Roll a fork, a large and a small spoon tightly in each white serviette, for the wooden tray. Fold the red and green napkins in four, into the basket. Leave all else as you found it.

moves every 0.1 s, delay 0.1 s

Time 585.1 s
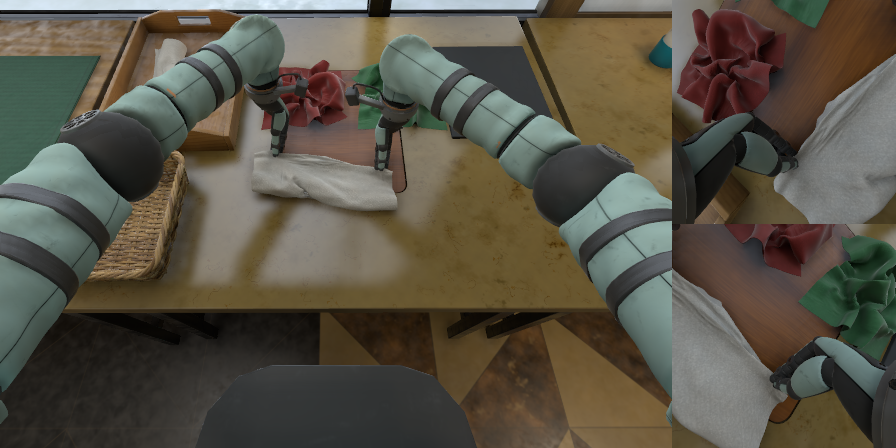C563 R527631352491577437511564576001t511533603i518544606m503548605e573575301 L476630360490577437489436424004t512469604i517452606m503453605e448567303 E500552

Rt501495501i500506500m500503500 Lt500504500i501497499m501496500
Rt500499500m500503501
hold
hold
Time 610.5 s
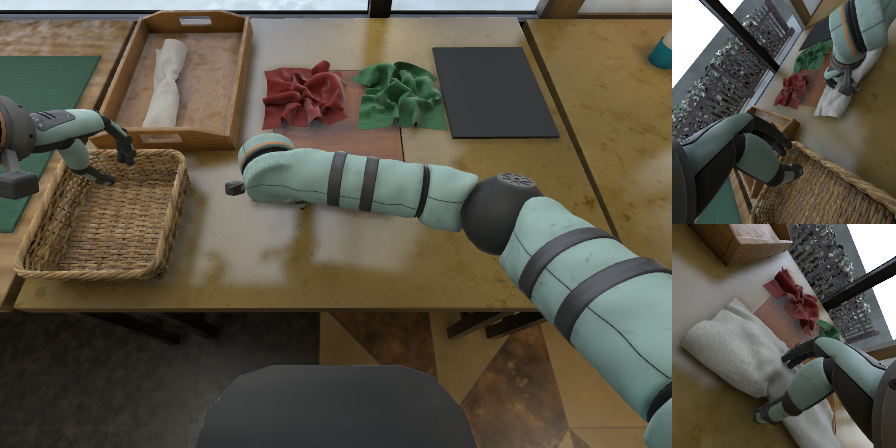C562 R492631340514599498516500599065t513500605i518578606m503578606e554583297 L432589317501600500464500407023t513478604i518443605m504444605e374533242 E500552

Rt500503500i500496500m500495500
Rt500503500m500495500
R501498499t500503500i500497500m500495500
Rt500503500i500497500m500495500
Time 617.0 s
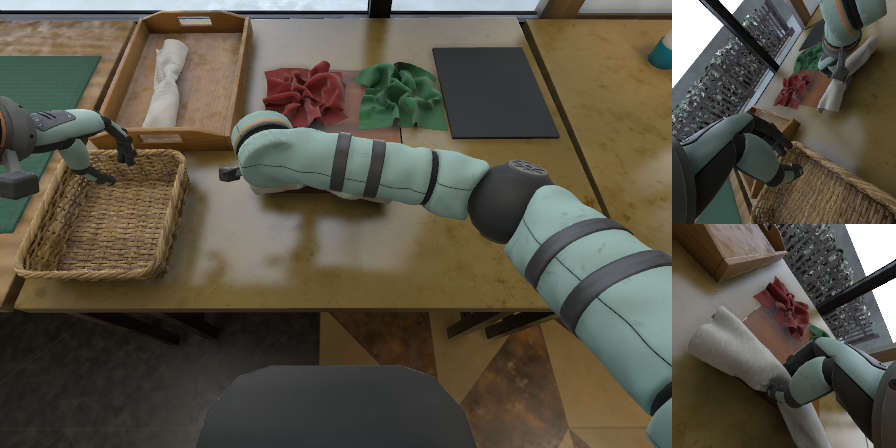C562 R492620340514599499511500599000t513526604i519537604m504540605e557579299 L433589317501600500464500407023t513478604i518443605m504444605e374533242 E500552

R504484501500494500500
R504484501500493500500
R504484501500493500500
R505484501500493500500
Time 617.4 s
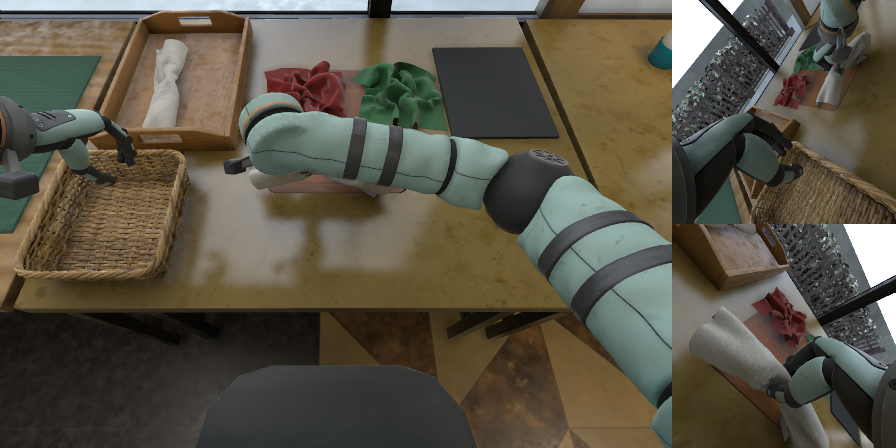C562 R494614341514599500501500600000t513526604i519537604m504540605e561576301 L433589317501600500464500407023t513478604i518443605m504444605e374533242 E500552

R505485500500493500500
R505485501500493500500
R505485501500493500500
R508486502500492500500
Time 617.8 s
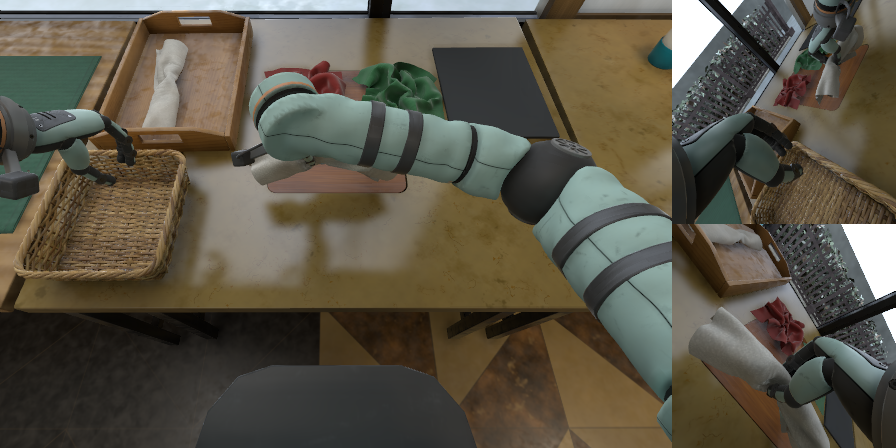C562 R496608342514599502490500600000t513526604i519537604m504540605e565573303 L432589317501600500464500407023t513478604i518443605m504444605e374533242 E500552

R512488503500490500500
R515489504500489501500
R515489504500489501500
R515489504500488500500e521492501
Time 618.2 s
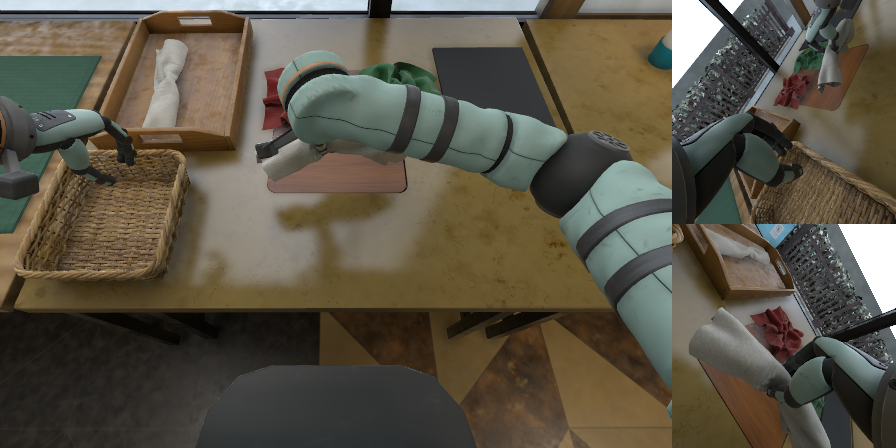C562 R501604344513599504474499597000t513526604i519537604m504540605e574571303 L432589317501600500464500407023t513478604i518443605m504444605e374533242 E500552

R514489504500488500500
R514489503500489500500
R514489503500489500500
R515489504500489500500
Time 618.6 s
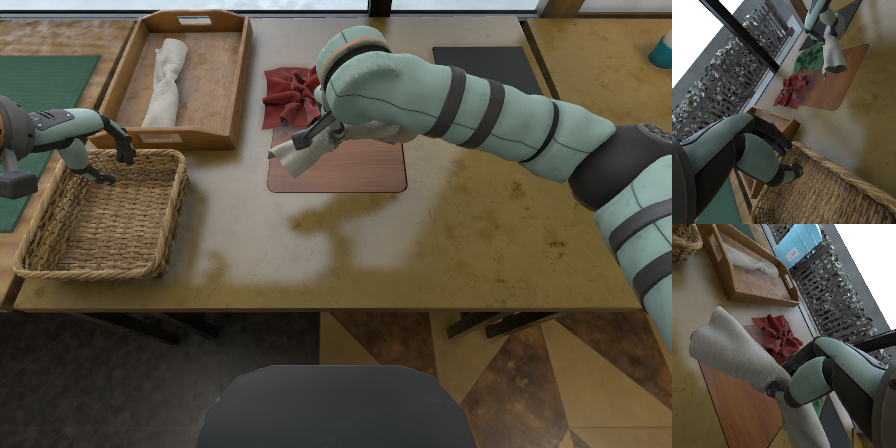C562 R507600346513599507457499590000t513526604i519537604m504540605e582568302 L432589317501600500464500407023t513478604i518443605m504444605e374533241 E500552

R515489504500489500500
R514489504500489500500
R514488504499489500500
R514489503499489500500
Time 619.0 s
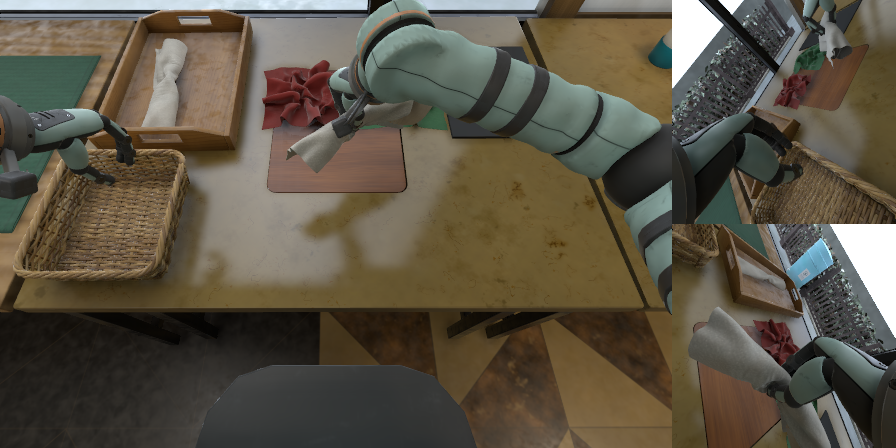C562 R512595348512599508443500582000t513526604i519537604m504540605e590566301 L432589317501600500464500407023t513478604i518443605m504444605e374533241 E500552

R515489504500489500500
R515489504500489501500
R514490503500489501500
R514491503500489500500
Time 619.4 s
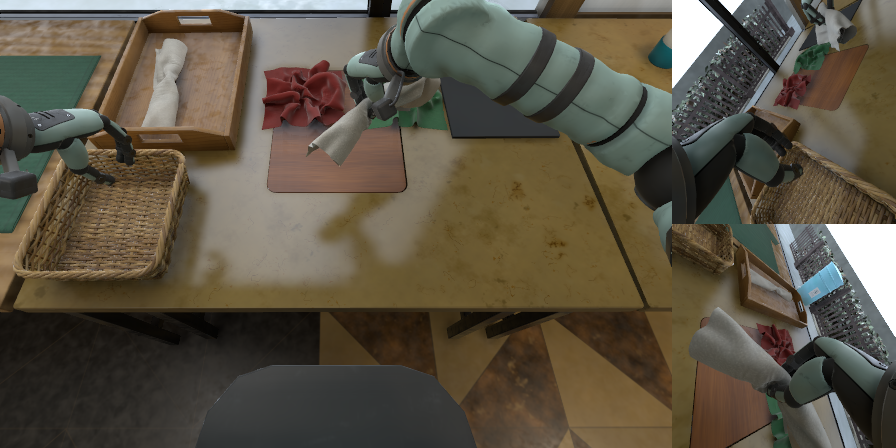C562 R518592351509599510429499571000t513526604i519537604m504540605e596565299 L432589317501600500464500407023t513478604i518443605m504444605e374533241 E500552

R514493503500489500500
R514494502500490500500
R515495502500490500500
R514494502500490500500
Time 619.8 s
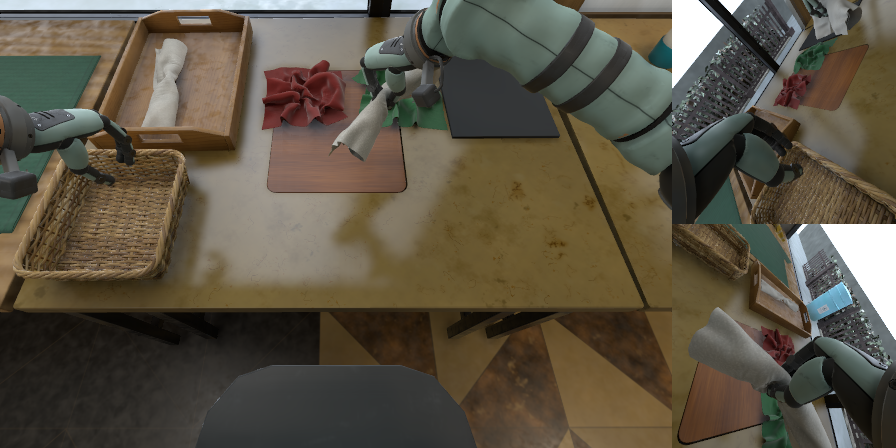C562 R524590352508599511419499558000t513526604i519537604m504540605e601564297 L432589317501600500464500407023t513478604i518443605m504444605e374533241 E500552

R514494502500490500500
R513494502500490500500
R513494502500490500500
R514494502500491500500
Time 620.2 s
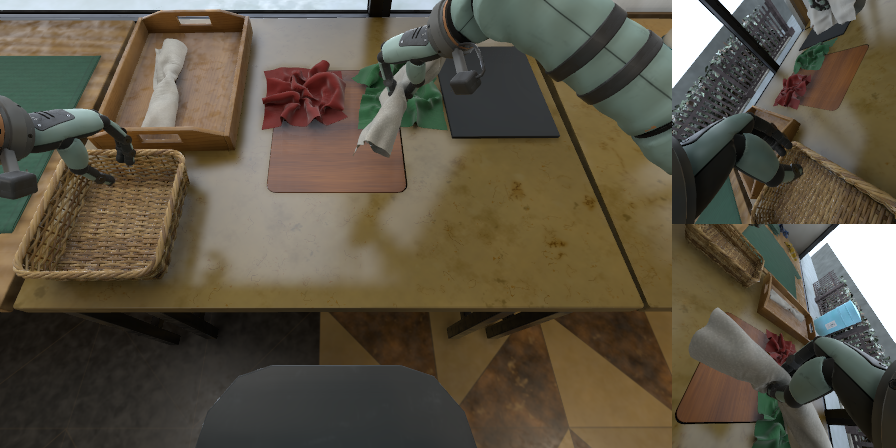C562 R530588354506599513411499545000t513526604i519537604m504540605e604563295 L432589317500600500464500407023t513478604i518443605m504444605e374533241 E500552

R514494502500490500500
R514495502500490500500
R514494502500490500500
R513494502500490500500
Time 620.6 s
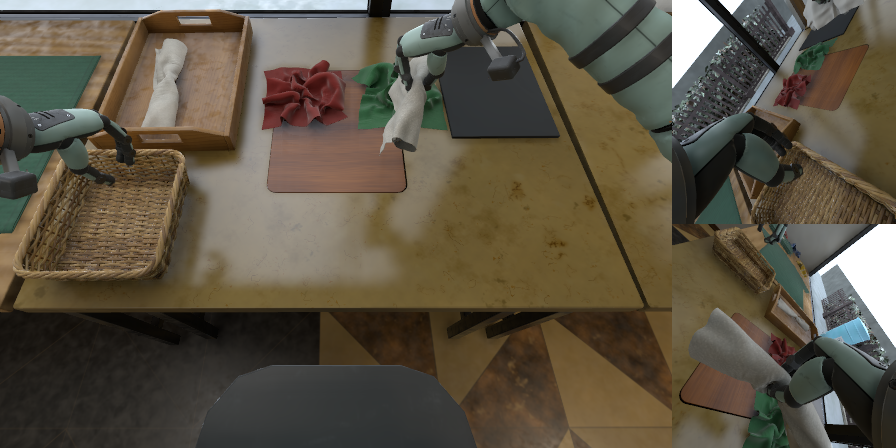C562 R536586355504599513405499531000t513526604i519537604m504540605e606563294 L432589317500600500464500407023t513478604i518443605m504444605e374533241 E500552

R512494502500491500500
R508496501
R503497499500498499500
hold
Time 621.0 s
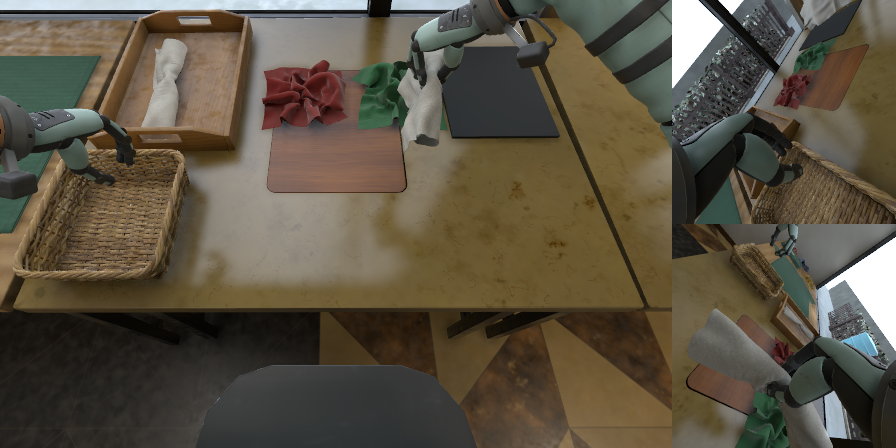C562 R539585356503599514403500523000t513526604i519537604m504540605e606562294 L432589317500600500464500407023t513478604i518443605m504444605e374533241 E500552

R500498499500500500500
hold
hold
B502505502
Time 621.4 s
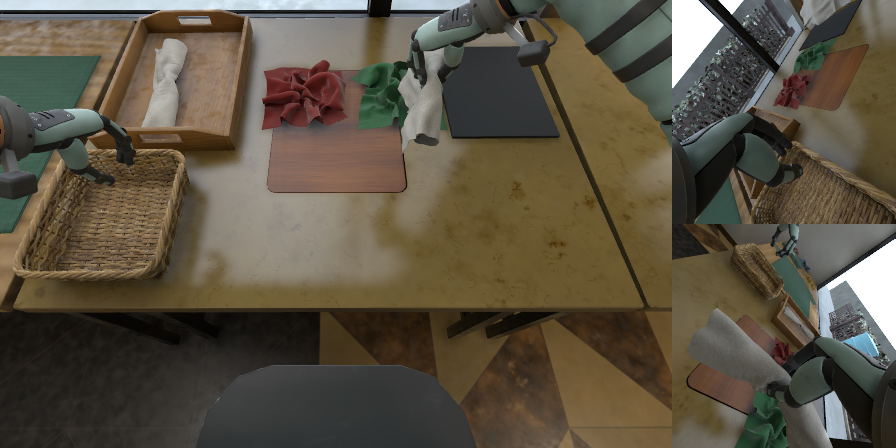C562 R539585356503599513403500523000t513526604i519537604m504540605e606562294 L432589317500600500464500407023t513478604i518443605m504444605e374533241 E500552

B505514505
B508525509
B511535513
B514543516
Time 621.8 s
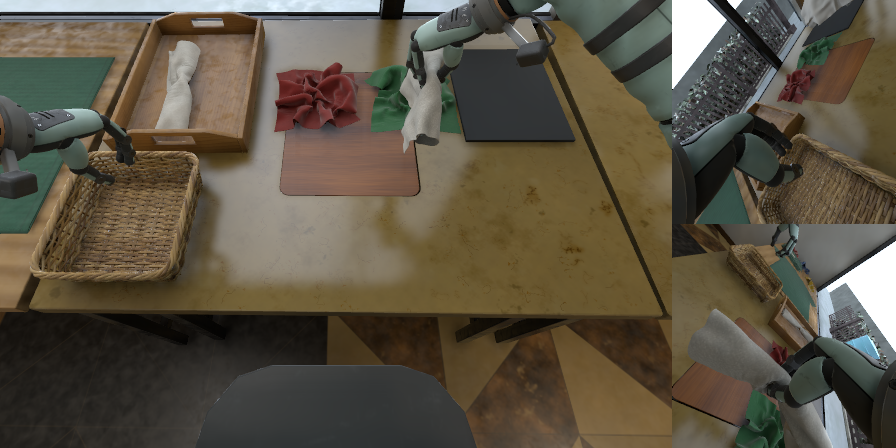C562 R538585357502599514403499523000t513526604i519537604m504540605e604562295 L431588318500600500464500407023t513478604i518443605m504444605e372533242 E500552

R497498499 B516551518
B518557521
B519560522
B520561523
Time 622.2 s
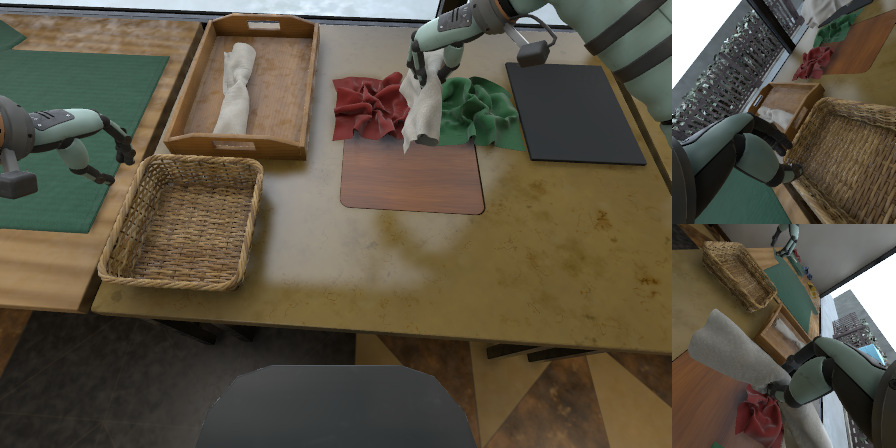C562 R539585356503599513403500523000t513526604i519537604m504540605e606562294 L432589317500600500465500407023t513478604i518443605m504444605e374533241 E500552

B520562523
B519560522
B517556520
B515550518
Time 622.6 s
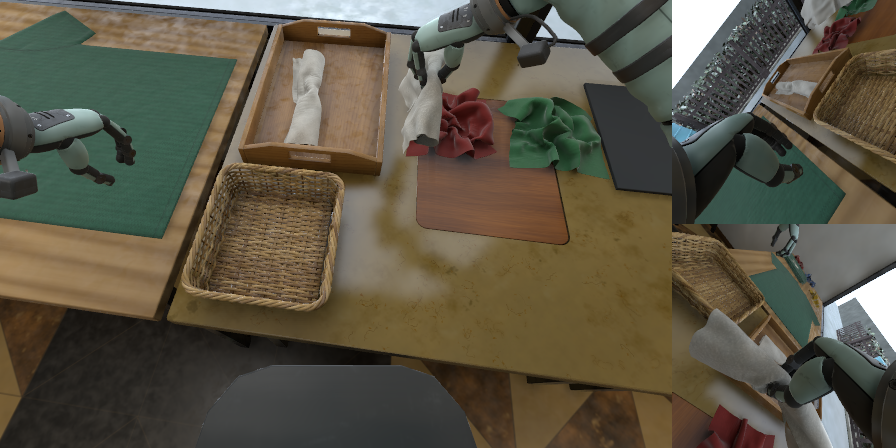C563 R539585356503599513403500523000t513526604i519537604m504540605e607562294 L433589317501600500464500407023t513478604i518443605m504444605e375533241 E500552

B513542516
B511533513
B508523509
B505513505
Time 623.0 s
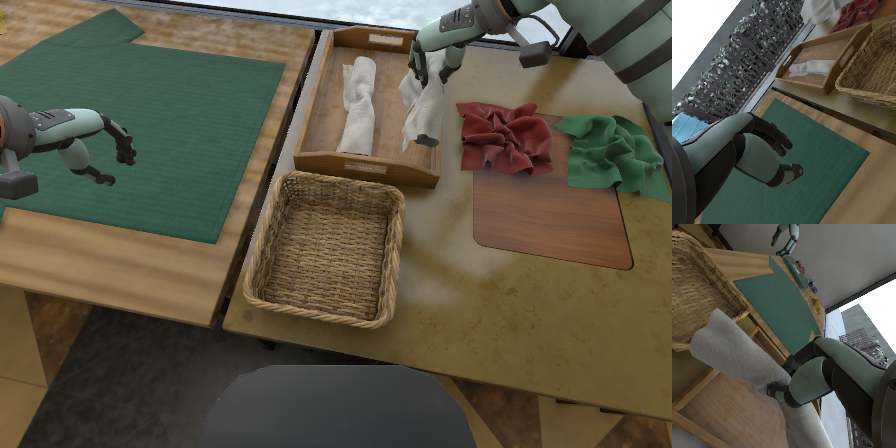C563 R540585356503599513403500523000t513526604i519537604m504540605e608562294 L433589317501600500464500407023t513478604i518443605m504444605e375533241 E500552

hold
hold
hold
hold
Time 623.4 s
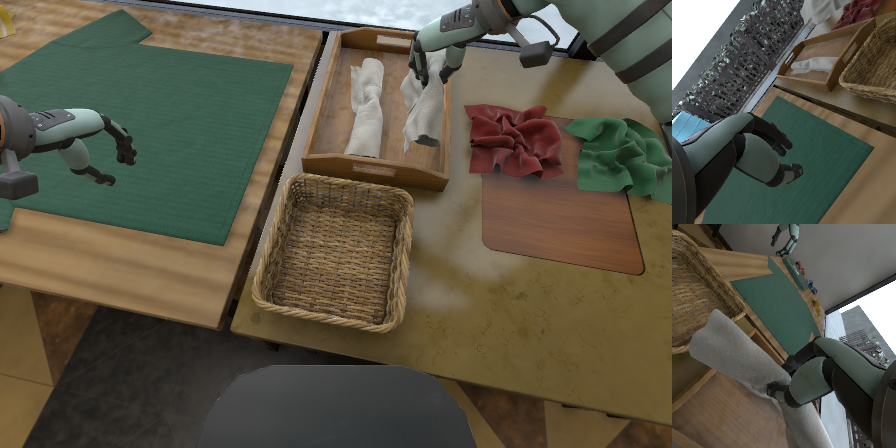C562 R539585356503599514403499523000t513526604i519537604m504540605e606562294 L432588317500600500464500407023t513478604i518443605m504444605e373533242 E500552

hold
hold
hold
hold
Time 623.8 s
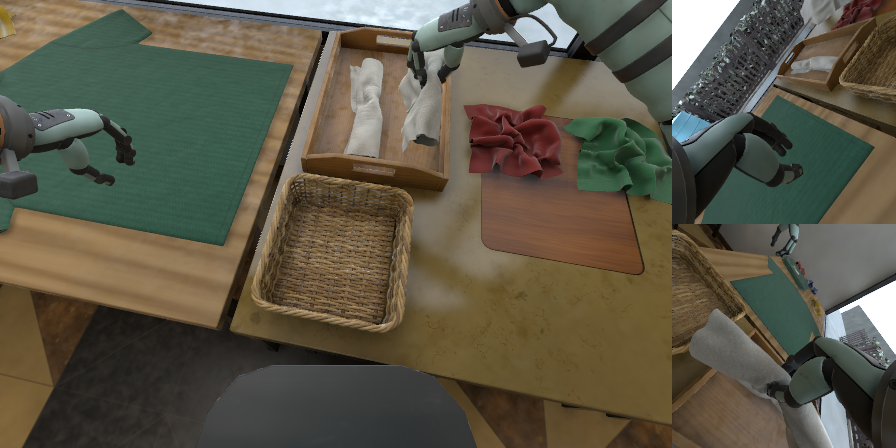C562 R539585356503599513403500523000t513526604i519537604m504540605e606562294 L432589317501600500464500407023t513478604i518443605m504444605e374533241 E500552

hold
hold
hold
R500500499 L500500499
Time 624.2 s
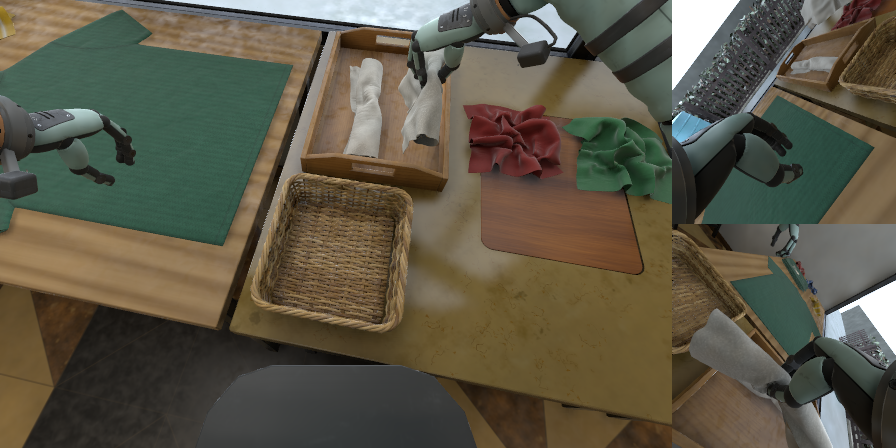C562 R539585356503599513403500523000t513526604i519537604m504540605e606562294 L432589317500600500464500407023t513478604i518443605m504444605e374533241 E500552

R500507499e501505503 L500507499e500507504
R501517500499500500500e504513505 L500516499499500500500e501509505
R501523500e505519507 L501522500e503510505
R501522501e506520507 L501522501e504507504
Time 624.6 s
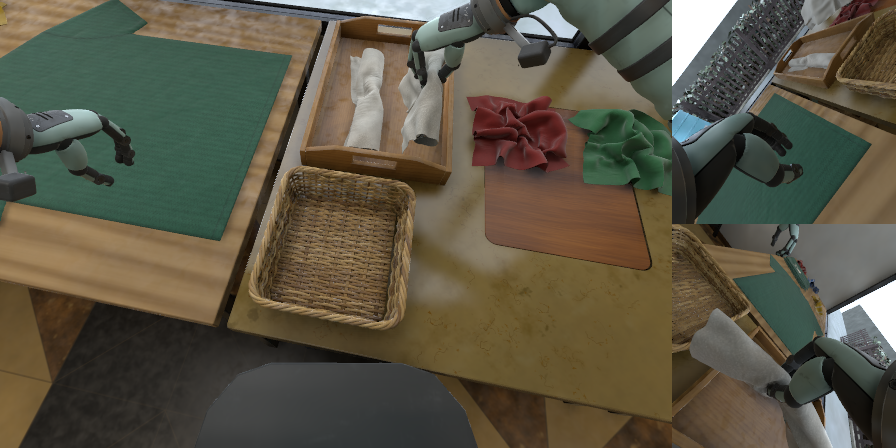C564 R539586353503599512403500523000t513526604i519537604m504540605e608560292 L432589314501600499464499407023t513478604i518443605m504444605e375529240 E500552

R500516499e507518507 L500517499e507498502
R500508497e507512506 L500509497501500500500e510488500
R501498496501500500500 L500500496e508488499
L500496497501500500500
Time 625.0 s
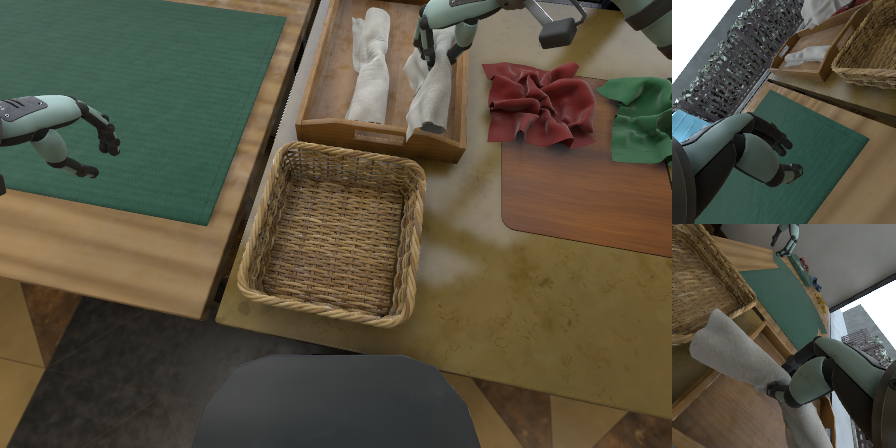C567 R539581347503599513403500523000t513526604i519537604m504540605e611555288 L433584308500600500464500407023t513478604i518443605m504444605e379514233 E500552

hold
hold
hold
R500499500
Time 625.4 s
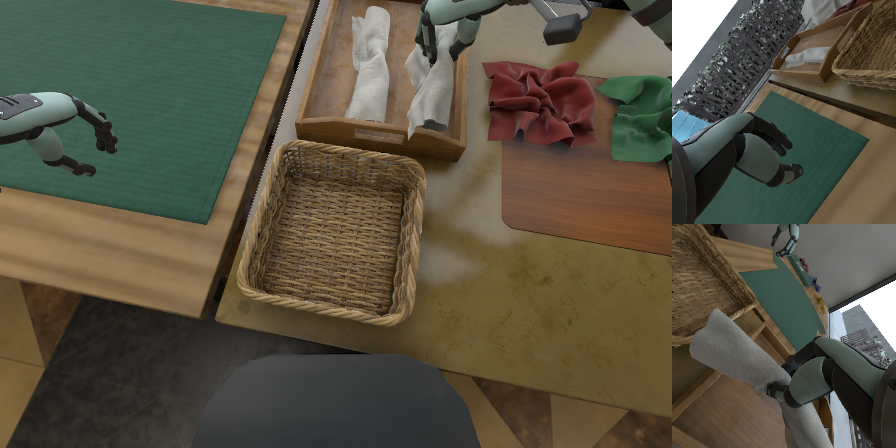C567 R539581347503599513403500523000t513526604i519537604m504540605e611555289 L433585309500600500464500407023t513478604i518443605m504444605e379514234 E500552

hold
E492488
E478468
E466451
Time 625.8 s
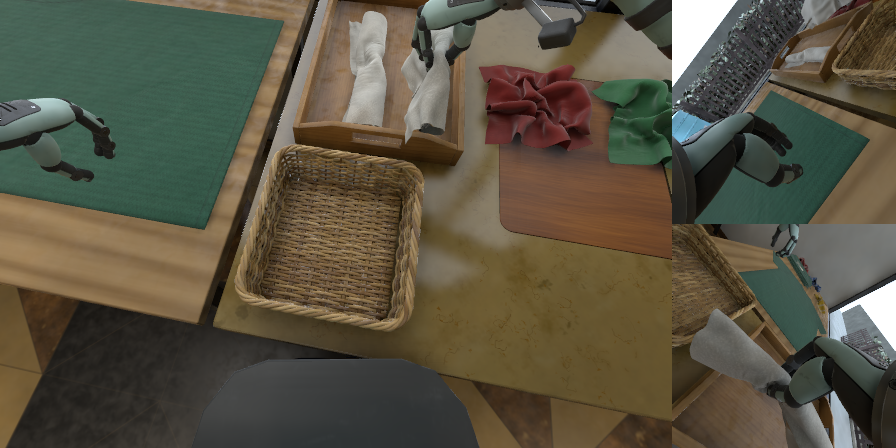C564 R535581347503599513402500520000t513526604i519537604m504540605e609556291 L430585305500600500467500406023t513478604i518443605m504444605e379515229 E498549

E466451
hold
hold
hold
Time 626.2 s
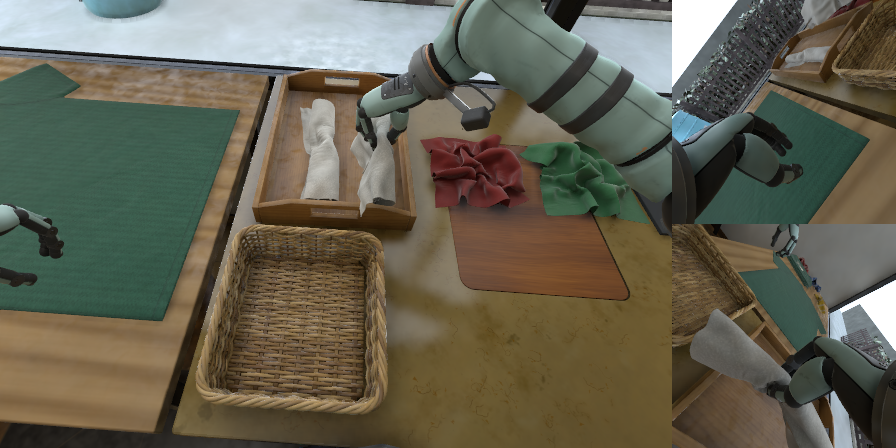C554 R522584347501599513400500509000t513526604i519537604m504540605e602558299 L422588294500600500478500402023t513478604i518443605m504444605e380518212 E492539

hold
hold
hold
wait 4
R503500505500500496500
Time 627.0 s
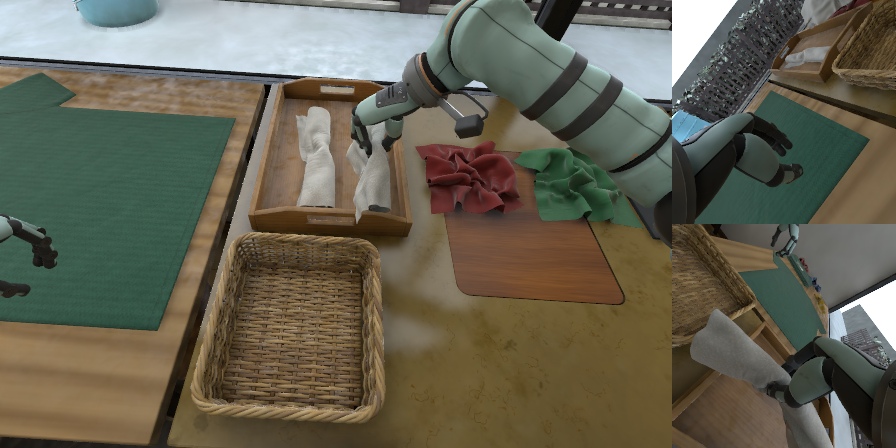C554 R522584347501599513400500508000t513526604i519537604m504540605e601559300 L422588293500600500478500402023t513478604i518443605m504444605e380518211 E491539

R505503510500500492500
R505503512500499490500
R505503513499499489500
R505503513499500490500
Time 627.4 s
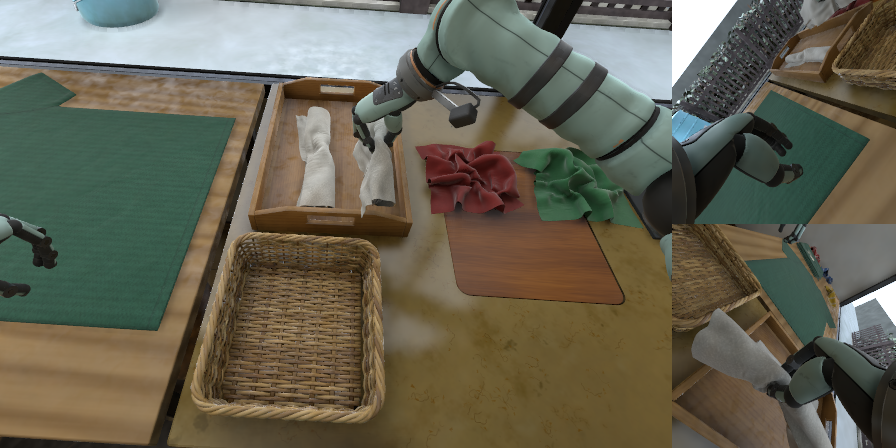C554 R524586353515598513401514507000t513526604i519537604m504540605e596555303 L422588293500600500478500402023t513478604i518443605m504444605e380518211 E491539

R505503512500500490500
R506503512500500490500
R506503512500500490500
R505503512500500490500
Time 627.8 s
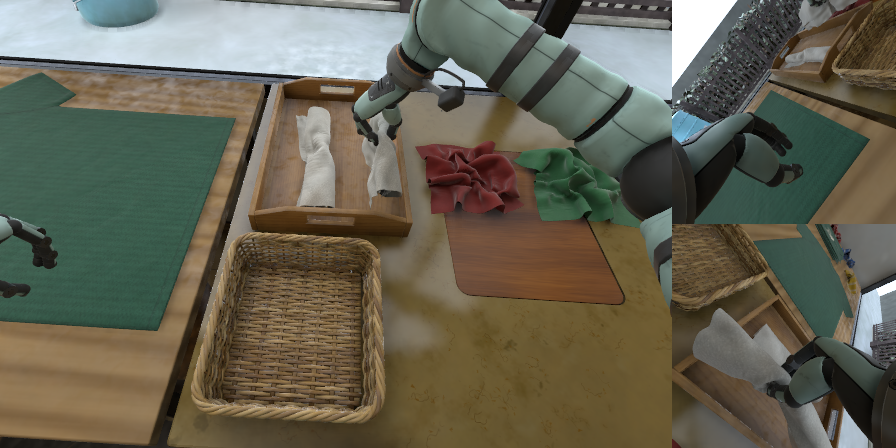C554 R527588358529595512404529507000t513526604i519537604m504539605e589553306 L422588293500600500478500402023t513478604i518443605m504444605e380518211 E491539

R505504512500500490500
R504505511499500489500
R502506509499500489500
R502507507500500490500
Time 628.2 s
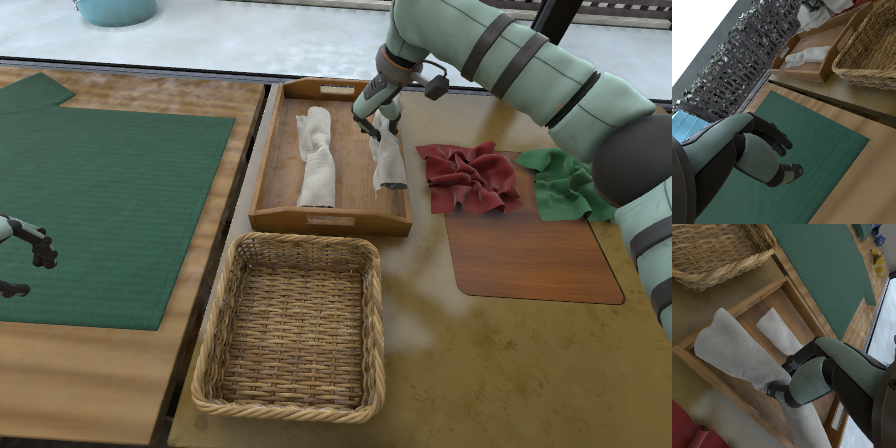C554 R529591364544589510410544506000t513526604i519537604m504539605e581550308 L422588293500600500478500402023t513478604i518443605m504444605e380518211 E491539

R502507507500500490500
R503507508500500489500
R503508507499499489500
R502507507499499490500
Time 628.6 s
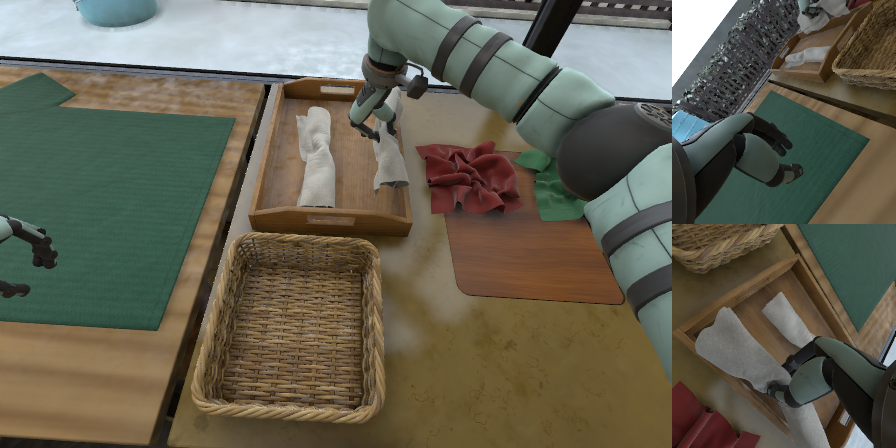C554 R530595368558581510418557505000t513526604i519537604m504539605e571550310 L422588293500600500478500402023t513478604i518443605m504444605e380518211 E491539

R502507508500500490500
R502507508500500489500
R503507507500500490500
R502508503500500494500
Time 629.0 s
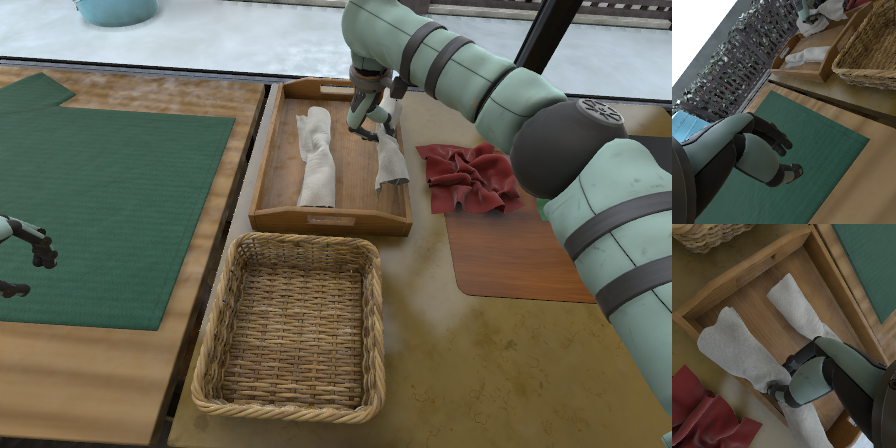C554 R531599372570571509428569505000t513526604i519537604m504539605e559550310 L422588293500600500478500402023t513478604i518443605m504444605e380518211 E491539

R502508499
R502509498
R502509498
R502509498
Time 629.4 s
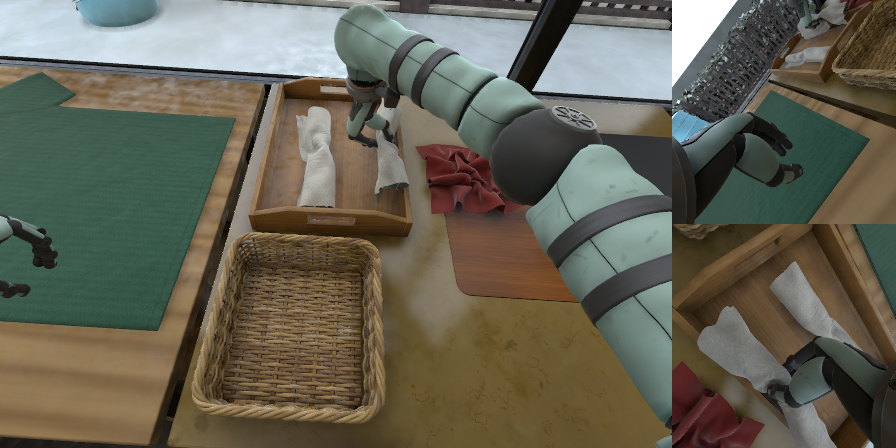C554 R531604372571570509429571505000t513526604i519538604m504539605e557553309 L422588293500600500478500402023t513478604i518443605m504444605e380518211 E491539

R502508498
hold
hold
R501498497
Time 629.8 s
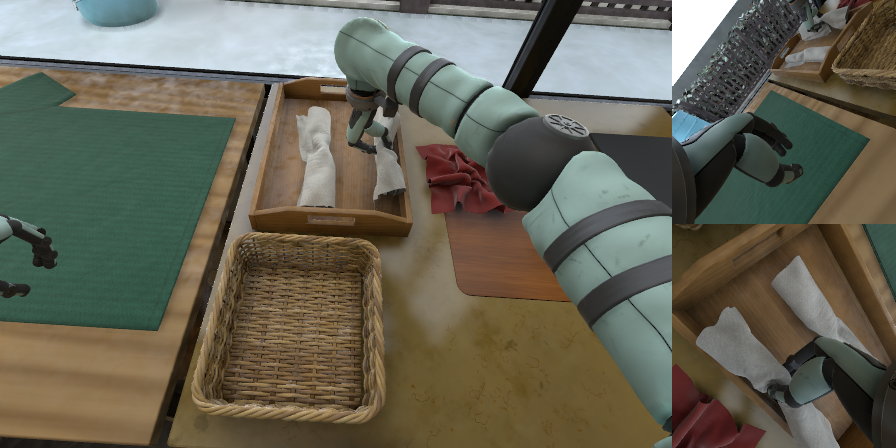C554 R532606372571570509429571505000t513526604i519538604m504539605e558554309 L422588293501600500478500402023t513478604i518443605m504444605e380518211 E491539

hold
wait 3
R502498498
hold
hold
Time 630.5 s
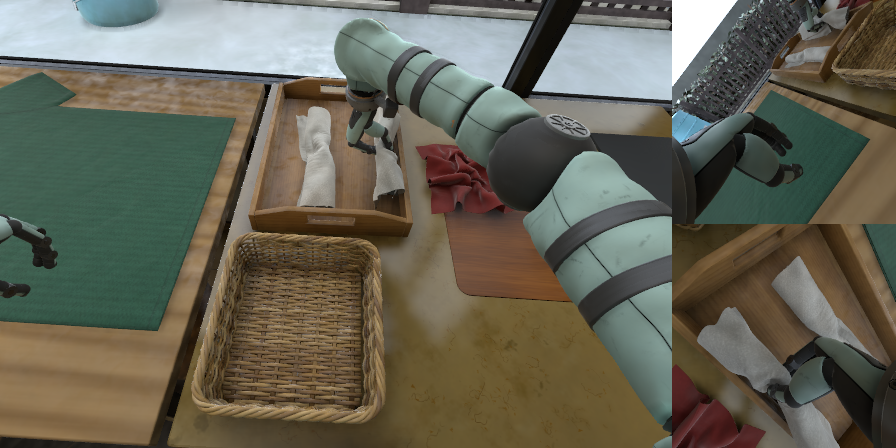C554 R532606372571570509429571505000t513526604i519538604m504539605e558554309 L422588293501600500478500402023t513478604i518443605m504444605e380518211 E491539

hold
hold
hold
hold
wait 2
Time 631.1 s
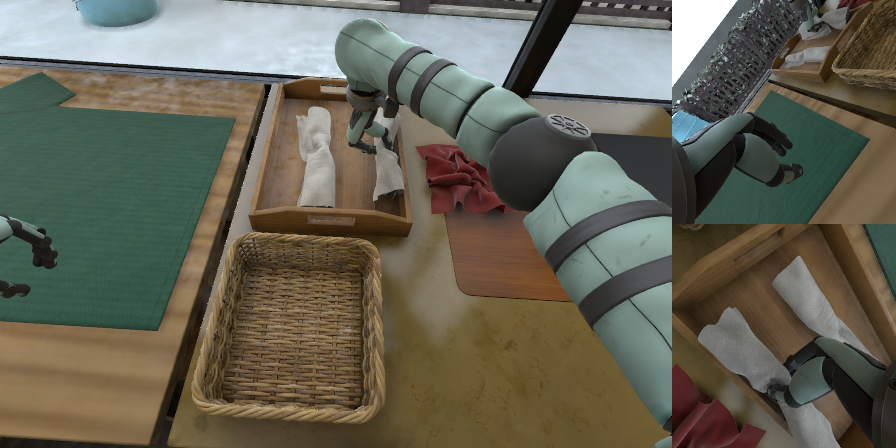C554 R532606372571570509429571505000t513526604i519538604m504539605e558554309 L422588293501600500478500402023t513478604i518443605m504444605e380518211 E491539

hold
hold
hold
R499500498
R498503498500500499500
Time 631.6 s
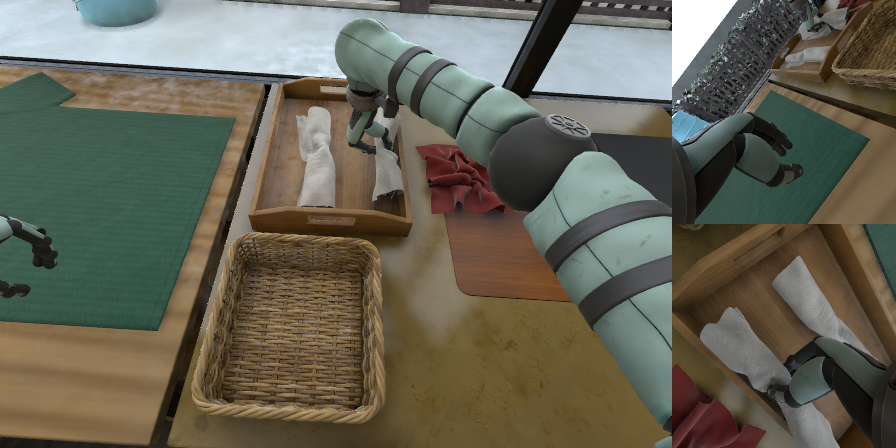C554 R532607372571570509429571505000t513526604i519538604m504539605e557554309 L422588293501600500478500402023t513478604i518443605m504444605e380518211 E491539

R497504498
R497503498500500499500
R497502498
R495502498500500501500
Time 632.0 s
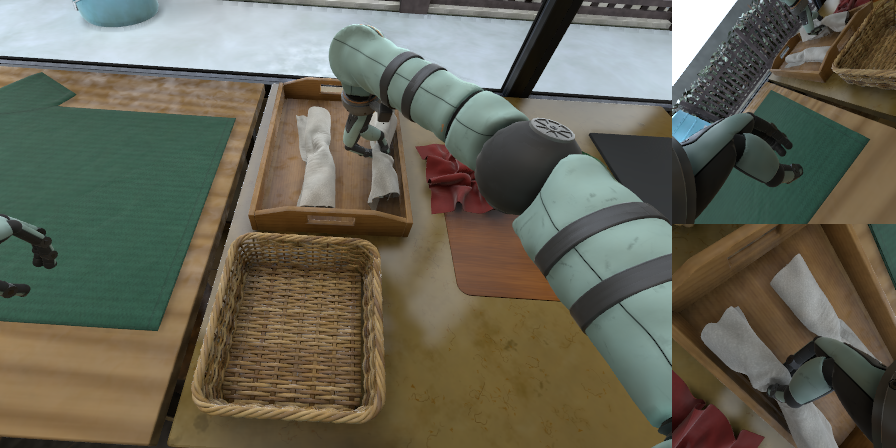C554 R530609372572569509430572505000t513526604i519538604m504539605e553555308 L422588293501600500478500402023t513478604i518443605m504444605e380518211 E491539

R495502498
R496502497501500502500
R496501497
R496501498500500502500
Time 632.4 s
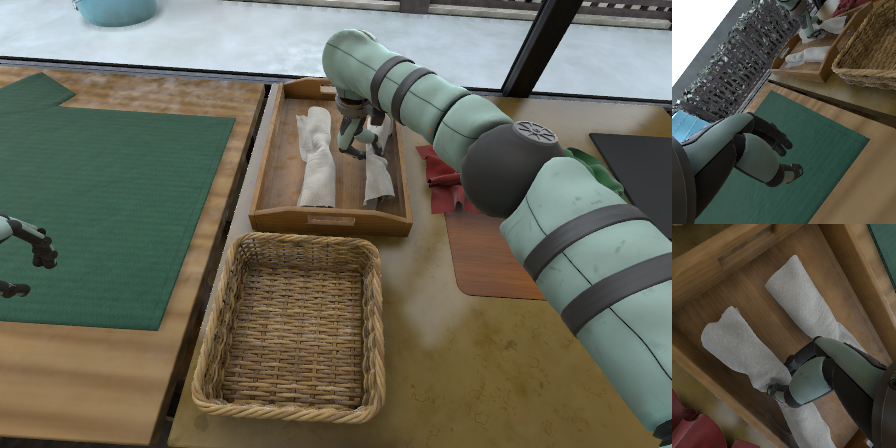C554 R528611372570571509429570505000t513526604i519538604m504539605e552556308 L422588293501600500478500402023t513478604i518443605m504444605e380518211 E491539

R496501498500500505500
R496500498501500508500
R496500498501500509500
R497501498501500509500
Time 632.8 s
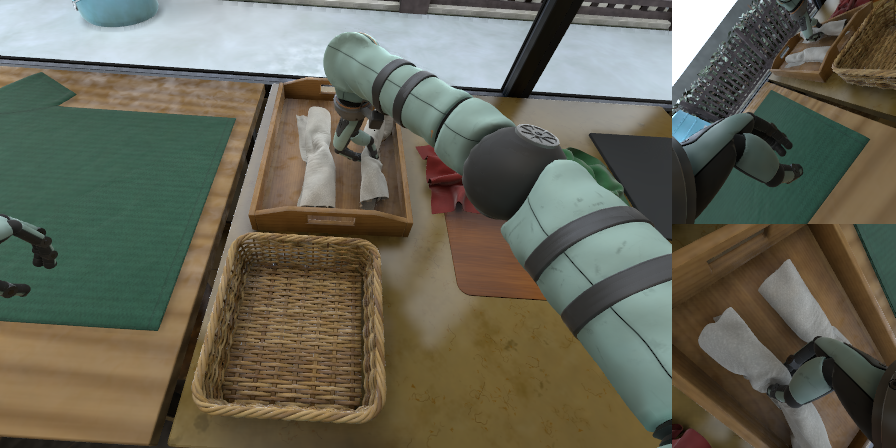C554 R525612372564576510423564506000t513526604i519537604m504539605e554557308 L422588293501600500478500402023t513478604i518443605m504444605e380518211 E491539

R497501498501500510500
R496500498501500510500
R498499498501500510500
R498498498501500511500
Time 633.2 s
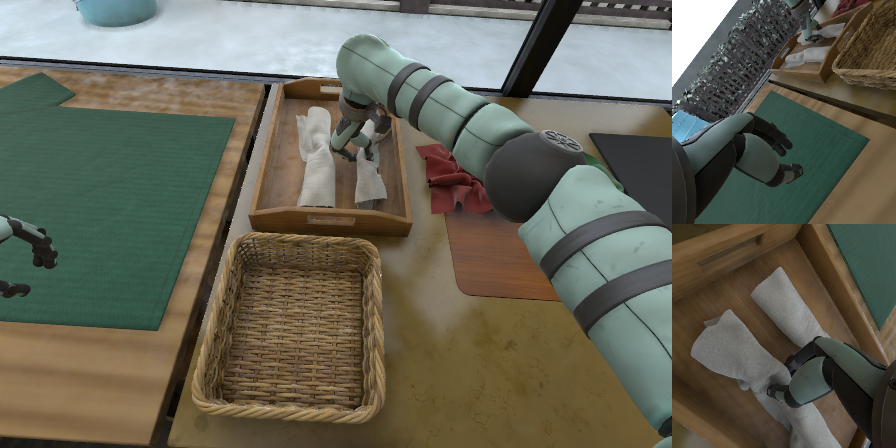C554 R522613372553584511415552506000t513526604i519537604m504540605e561559309 L422588293501600500478500402023t513478604i518443605m504444605e380518211 E491539

R499499498501500512500
R499499498501500512500
R499500498501500511500
R499500499501500511500
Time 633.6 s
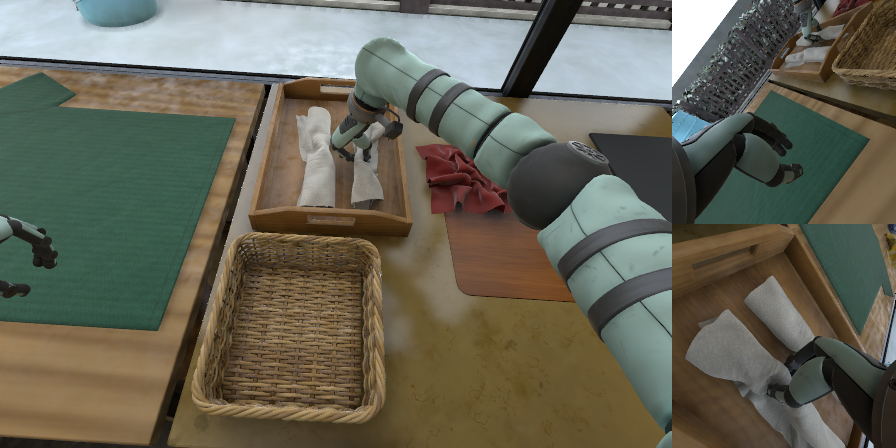C554 R521614372537592512407537507000t513526604i519537604m504540605e568562308 L422588293501600500478500402023t513478604i518443605m504444605e380518211 E491539

R499499499501500512500e511505498
R500499499501500511500
R500499499501500507500
hold
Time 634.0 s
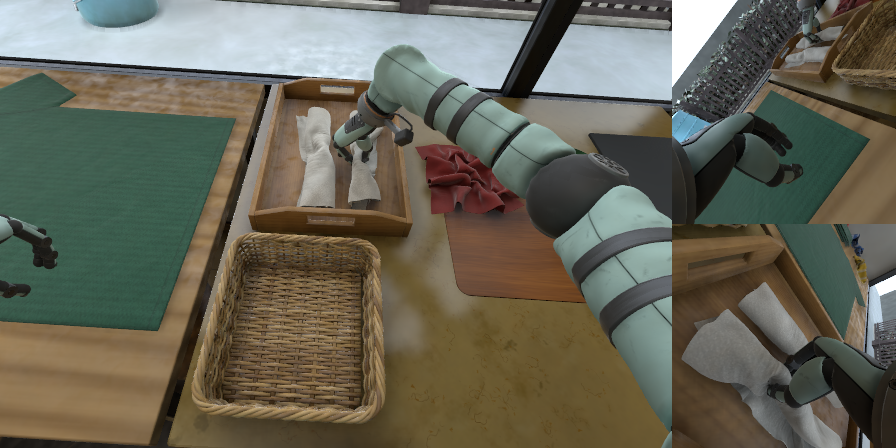C554 R519614372522597513403522507000t513526604i519537604m504540605e573564307 L422588293500600500478500402023t513478604i518443605m504444605e380518212 E491539

hold
hold
hold
R501498498
